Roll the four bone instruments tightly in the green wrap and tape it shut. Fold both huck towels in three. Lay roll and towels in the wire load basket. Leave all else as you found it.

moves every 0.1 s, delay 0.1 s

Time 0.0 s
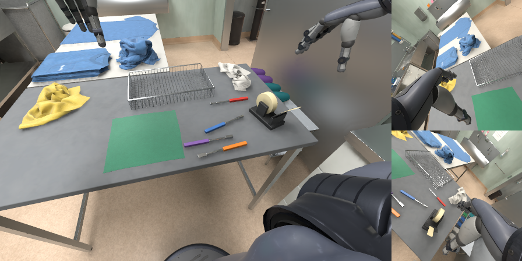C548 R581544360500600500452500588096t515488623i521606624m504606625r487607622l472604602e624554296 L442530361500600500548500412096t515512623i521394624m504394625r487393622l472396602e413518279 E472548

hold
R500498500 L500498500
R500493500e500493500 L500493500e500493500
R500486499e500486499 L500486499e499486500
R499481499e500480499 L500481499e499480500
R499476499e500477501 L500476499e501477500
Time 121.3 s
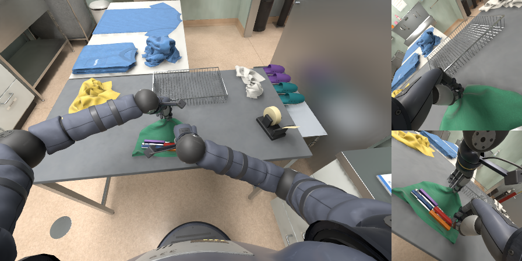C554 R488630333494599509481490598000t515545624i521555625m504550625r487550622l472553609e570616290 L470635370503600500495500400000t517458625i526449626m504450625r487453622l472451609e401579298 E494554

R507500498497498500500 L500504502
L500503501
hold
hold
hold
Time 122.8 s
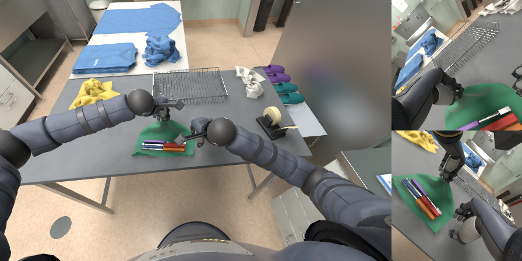C554 R503628338493600501470497595030t515524625i521569625m504569626r487570622l473571610e586610291 L469625359503600500495500400000t517458625i526449626m504450625r487453622l472451609e395575295 E494554

R515497507498497500500 L500491483
R514497507498497500500 L499492483
R512498509499497501500 L499493482
R510498511499498501500 L499493481
R507499512 L499495482
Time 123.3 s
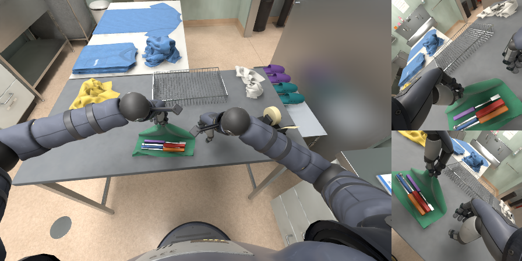C554 R510627343492600497465500594030t515524625i521569625m504569626r487570622l473571610e593606291 L468621350503600500495500400000t517458625i526449626m504450625r487453622l472451609e391574292 E494554

R504499514500499500500 L499497482
R501499516 L499500482e493498495
R499500517 L499503482
R498500517 L499507483
R497500516 L499510484
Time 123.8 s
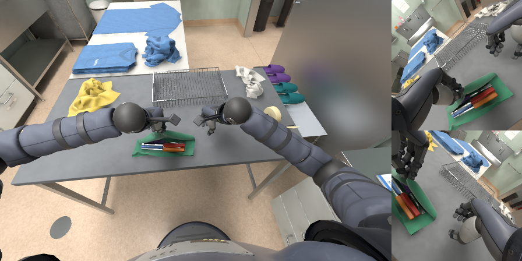C554 R511627351492600497464500593030t515524625i521569625m504569626r487570622l473571610e592604294 L468621340503600500495500400000t517458625i526449626m504450625r487453622l472451609e388574289 E494554

R498499516 L499512485
R499499517 L499513487
R499500516 L500514489
R498500514 L500514492
R498500510 L500511494
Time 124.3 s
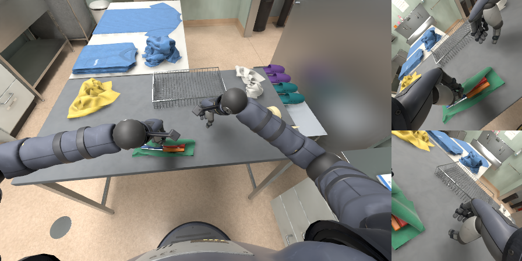C554 R510627360492600497464500593030t515524625i521569625m504569626r487570622l473571610e588603298 L468628334503600500495500400000t517458625i526449626m504450625r487453622l472451609e387579285 E494554

R499500507 L499508496
R500500504 L499504498
hold
hold
R501499500 L500501501501500500500
L500502503502500500500
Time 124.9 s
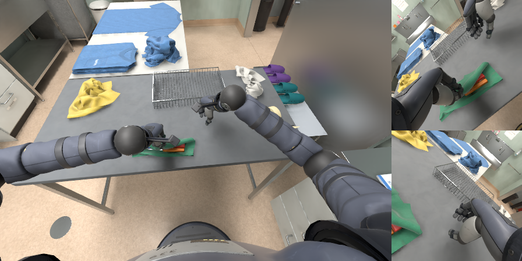C554 R510627362492600497464500593030t515524625i521569625m504569626r487570622l473571610e587603299 L467630333503600500495500400000t517458625i526449626m504450625r487453622l472451609e386580284 E494554

R502499501 L500504504503500500500
R502499502 L501504505504500500500
R503499502 L501504505505500500500
R503500501 L501505506505500499500
R503500501 L501505506504500499500
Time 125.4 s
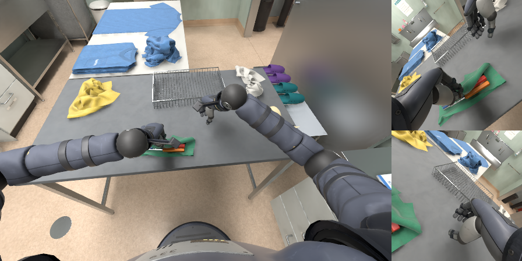C554 R511626363492600497464500593030t515524625i521569625m504569626r487570622l473571610e588602299 L468632335503600507495507400000t517458625i526449626m504450625r487453622l472451609e387582283 E494554

R502499501 L500504506504500500500
R502499501 L500504508504500500500e501500501
R503500501 L501504509503500500500
R503500501 L501502510
R503499501 L501502511501500500500
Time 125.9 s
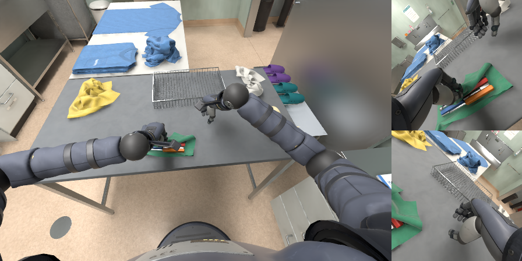C554 R512626363492600497464500593030t515524625i521569625m504569626r487570622l473571610e589602298 L468635339504599513495513401000t517458625i526449626m504450625r487453622l472451609e388583283 E494554

R502499501 L501502512
R502499501 L500502512
R503500501 L500501512
R503500502 L501502513
R503499501 L501503512
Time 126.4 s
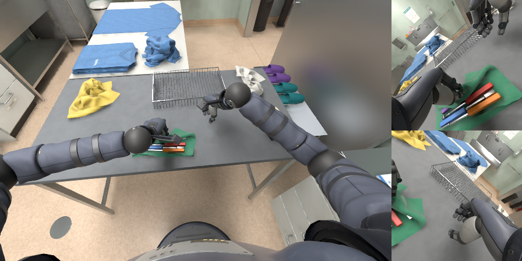C554 R514626364492600497464500593030t515524625i521569625m504569626r487570622l473571610e590601298 L468636347504599514495514401000t517458625i526449626m504450625r487453622l472451609e390583286 E494554

R503499501 L501504512
R502499501 L500505512
R502499501 L501505511
R502499502 L501504510
R502500501 L500504509e503497505
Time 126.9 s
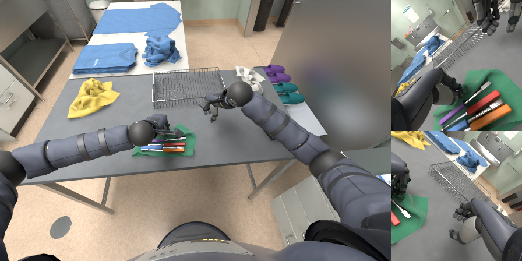C554 R515626365492600497464500593030t515524625i521569625m504569626r487570622l473571610e591601298 L469638353504599514495514401000t517458625i526449626m504450625r487453622l472451609e392584288 E494554

R502500501e503497502 L500503507e502497504
L500502505
R501500500 L501501503
hold
hold
